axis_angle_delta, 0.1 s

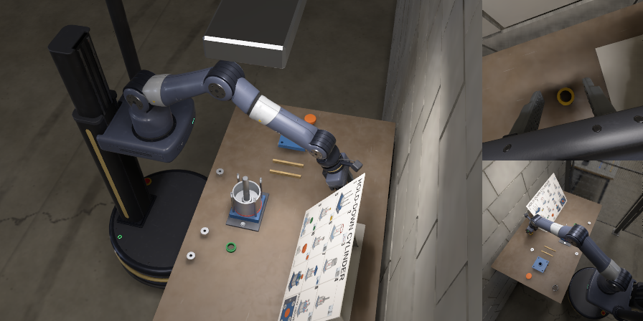R 790 -123 73, 48 0 -88, 0 -100 0, 58. Base. Camera 755 -1036 1345, -21 58 -78, 96 27 -5

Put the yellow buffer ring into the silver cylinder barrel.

position: 0.0 -0.1 -0.8; rotation: -0.09 -1.00 0.00 0.1
base: 0.0 0.0 0.0
